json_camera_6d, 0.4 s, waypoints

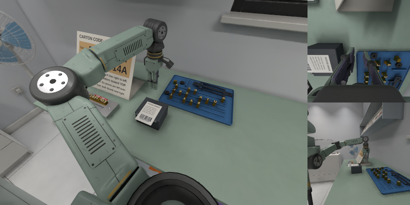R 4 -96 629, 0 69 72, 44 -65 62, 24. Base. Head 21 46. Camera 1319, 0 -69 -73
{"arm": {"position": [0.004, -0.096, 0.629], "rotation": [-0.897, -0.321, 0.303, 0.441, -0.648, 0.620], "gripper": 0.024}, "base": [0.000, 0.000, 0.000], "head": [0.360, 0.811]}

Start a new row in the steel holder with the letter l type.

{"arm": {"position": [0.116, -0.097, 0.696], "rotation": [-0.897, -0.320, 0.305, 0.442, -0.653, 0.615], "gripper": 0.024}, "base": [0.000, 0.000, 0.000], "head": [0.360, 0.811]}
